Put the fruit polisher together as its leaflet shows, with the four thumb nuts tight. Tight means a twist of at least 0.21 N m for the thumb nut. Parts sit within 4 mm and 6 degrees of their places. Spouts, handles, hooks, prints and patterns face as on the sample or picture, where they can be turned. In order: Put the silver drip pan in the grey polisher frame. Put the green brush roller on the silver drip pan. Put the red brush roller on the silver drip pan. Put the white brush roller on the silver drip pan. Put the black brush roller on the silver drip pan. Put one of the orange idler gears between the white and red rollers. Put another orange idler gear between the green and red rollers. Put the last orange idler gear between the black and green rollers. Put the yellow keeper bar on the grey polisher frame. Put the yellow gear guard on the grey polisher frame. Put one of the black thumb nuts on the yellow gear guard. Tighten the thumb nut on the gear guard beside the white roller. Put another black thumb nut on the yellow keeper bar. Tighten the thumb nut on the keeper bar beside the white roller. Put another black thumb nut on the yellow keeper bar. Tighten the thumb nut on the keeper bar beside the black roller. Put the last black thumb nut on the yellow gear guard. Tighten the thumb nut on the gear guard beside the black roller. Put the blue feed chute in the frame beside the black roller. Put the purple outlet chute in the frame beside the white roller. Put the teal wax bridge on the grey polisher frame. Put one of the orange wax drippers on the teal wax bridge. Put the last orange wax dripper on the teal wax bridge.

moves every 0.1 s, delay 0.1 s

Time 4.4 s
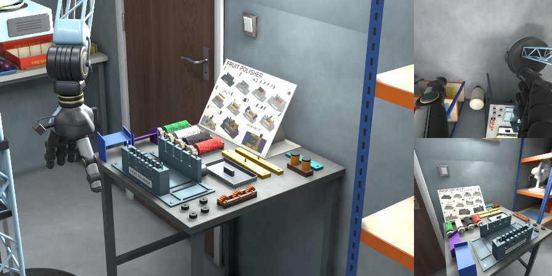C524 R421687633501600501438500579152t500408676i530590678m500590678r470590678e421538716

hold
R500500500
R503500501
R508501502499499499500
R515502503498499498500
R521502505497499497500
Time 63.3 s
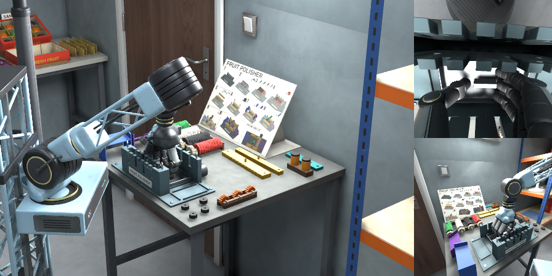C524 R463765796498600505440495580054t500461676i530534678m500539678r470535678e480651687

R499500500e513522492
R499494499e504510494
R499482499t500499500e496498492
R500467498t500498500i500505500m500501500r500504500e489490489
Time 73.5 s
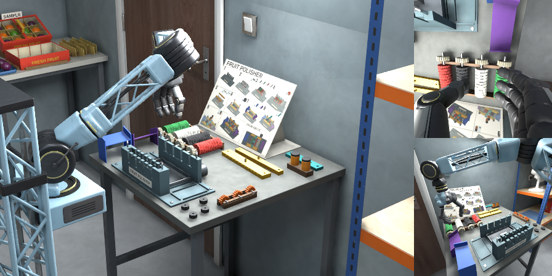C524 R466742876510599487441516579057t500459676i530539678m500539678r470539678e476655773

Re481477502
Re478474503
Re477475504
R501499500e477477504
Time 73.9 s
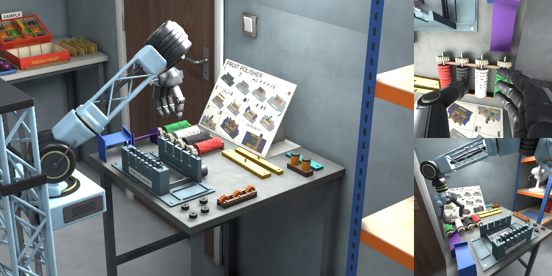C524 R465742876510599487441517579057t500459676i530539678m500539678r470539678e469647774

Re477479504
Re477480505
R500499499e476481505
Re476482506
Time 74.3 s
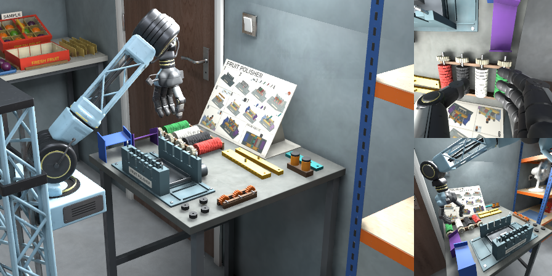C524 R466742876510599487441517579057t500459676i530539678m500539678r470539678e460638776

Re476483506
Re477485507
Re477486507
R500499500e478487507
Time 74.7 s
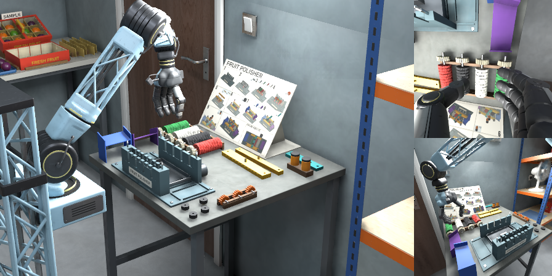C524 R465742876510599487441517579057t500459676i530539678m500539678r470539678e451632778

Re478488507
Re478489507
Re479491508
R500499500e479491508
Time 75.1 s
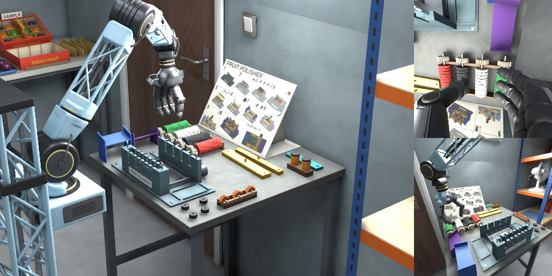C524 R465742876510599487441516579057t500459676i530539678m500539678r470539678e442627781

Re479492508
R500499500e479493508
Re480494508
Re481494508
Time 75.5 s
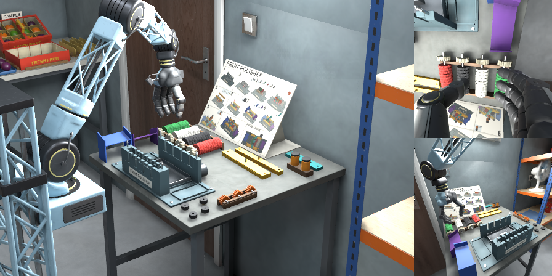C524 R465742876510599487441517579057t500459676i530539678m500539678r470539678e433624784

R500499500e481495508
Re481496508
Re482497508
Re482496508
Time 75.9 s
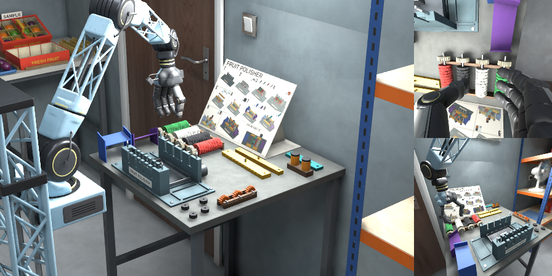C524 R465742876510599487441517579057t500459676i530539678m500539678r470539678e426622788

R500499500e482497508
Re485498506
hold
hold
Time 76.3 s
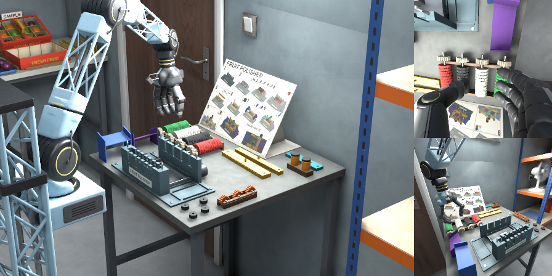C524 R465742876510599487441516579057t500459676i530539678m500539678r470539678e419621791

R501500500t500501500i500499500r500499500
R500503505t500503500i500497500m500497500r500497500
R500508512499500499500t500504500m500498500r500498500
R500515523498500498500t500501500i500498500m500499500
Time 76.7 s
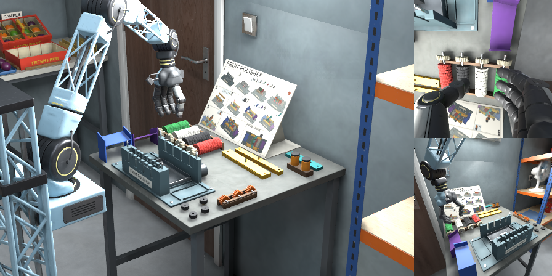C524 R465743877510599487441517579055t500460676i530538678m500538678r470538678e419621791

R500520531497500498500t500502500m500499500r500499500
R500522534497500498500t500501500m500498500
R501521532497500497500
R500515525m500499500
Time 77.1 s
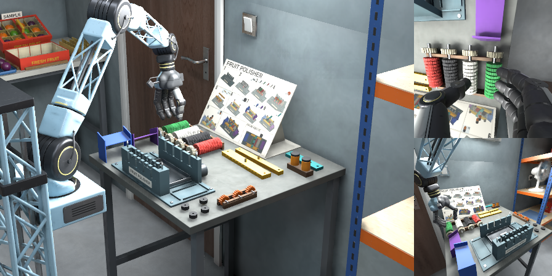C524 R465750889512598482442522578052t500462676i530536678m500537678r470537678e421630803

R499511517
R500506509500500499500
R501504505
R500502503
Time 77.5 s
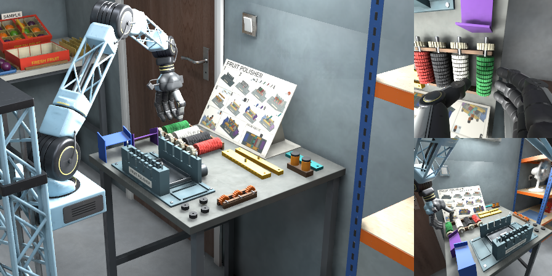C524 R466755896514597481442524578051t500462676i530536678m500536678r470537678e421636811

hold
hold
hold
hold
R501505499
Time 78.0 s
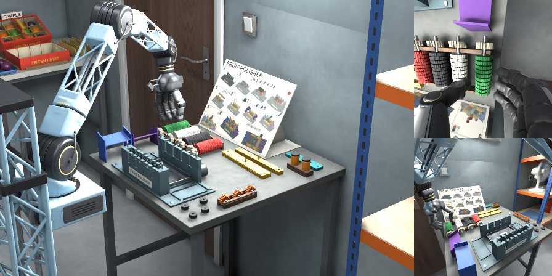C524 R465755896515597481442524578051t500462676i530536678m500536678r470537678e421637811

R501511498
R502518497499500500500
R503520496
R503518497
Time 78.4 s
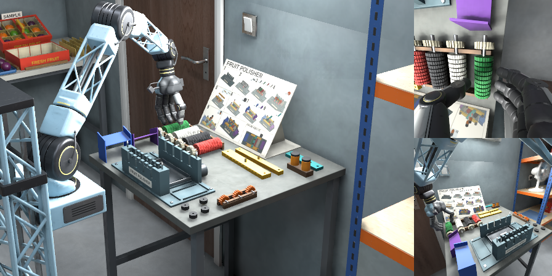C524 R466759896515597481442524578051t500462676i530536678m500536678r470537678e422638812

R502513497
R501507498
R501505498
hold
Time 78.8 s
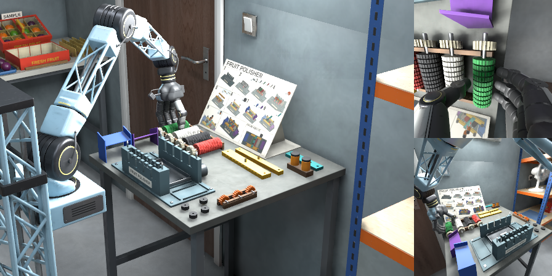C524 R467765895515597480442525578051t500462676i530536678m500536678r470537678e423640814

R500501500
hold
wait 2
Rt500504500i500496500m500497500r500496500
Rt500505500i500494500m500495500r500495500
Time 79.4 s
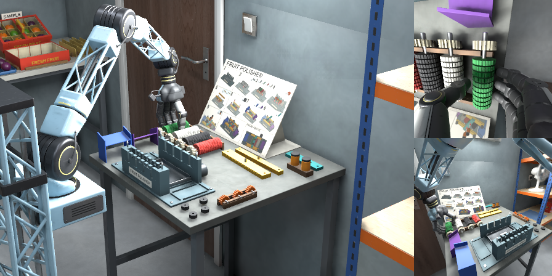C524 R467765894515597480442525578051t500462676i530536678m500536678r470536678e423641814

Rt500505500m500495500r500495500
Rt500505500i500494500m500495500r500495500
Rt500502500i500494500m500495500r500495500
Ri500499500m500499500r500499500
Rt500509498i500497499m500497499r500497499
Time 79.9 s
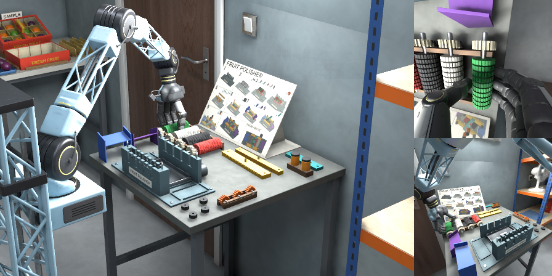C524 R467765895515597480442524578041t500466676i530530679m500531678r470531679e423641814

Rt500517495i500493498m500494498r500493498
Rt500521493i500490497m500491497r500490497
hold
R500496500t500520494i500488497m500489498r500489497
R500490500
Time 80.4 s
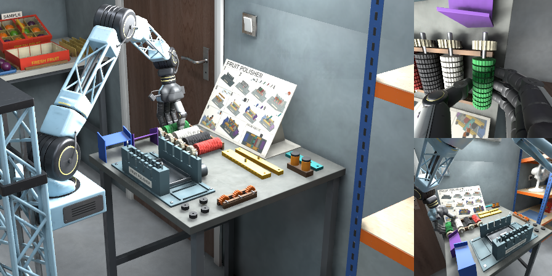C524 R467765894515597480442525578039t500468676i530530678m500530678r470530678e423641814

R500479500
R500467500
R500458499501500501500
R500456497
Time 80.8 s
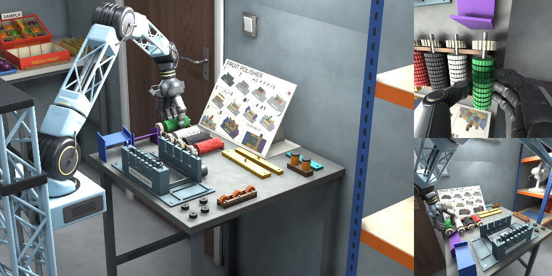C524 R467758895515597480442524578038t500468676i530530678m500530678r470530678e422638812

R499460487502500502500
R497468473502500502500
R496477457503500503500
R495484445503500503500
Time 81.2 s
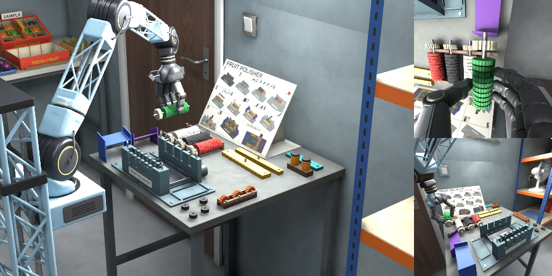C524 R466742890513598483442521579038t500468676i530530678m500530678r470530678e420629802

R494488438503500503500
R493489436503500503500
R493490436503500503500
R493491436502500503500
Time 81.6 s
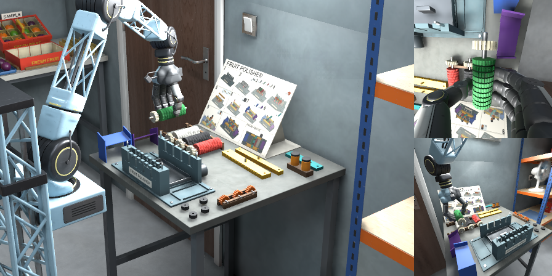C524 R464737866510599488441515579038t500468676i530530678m500530678r470530678e415615782

R493491436502500502500
R493490437502501502500
R493490436502501503500
R493490436502500503500
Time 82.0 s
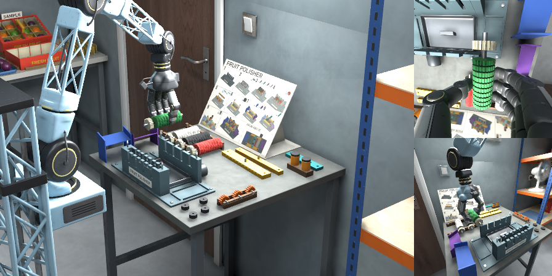C524 R462734840507599492440510580038t500468676i530530678m500530678r470530678e406605761

R493492437503500503500
R493496439503500503500
R494504447503500503500
R496513459502500503500
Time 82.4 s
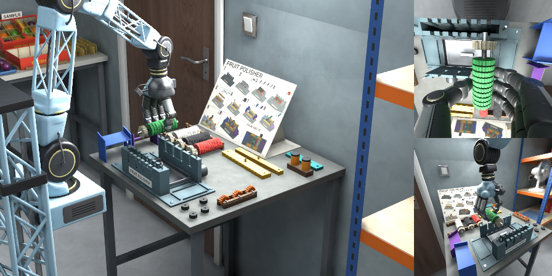C524 R459731815504600497440504580038t500468676i530530678m500530678r470530678e393600743

R498518474501500502500
R499517487
R499513495500500501500
R500508499
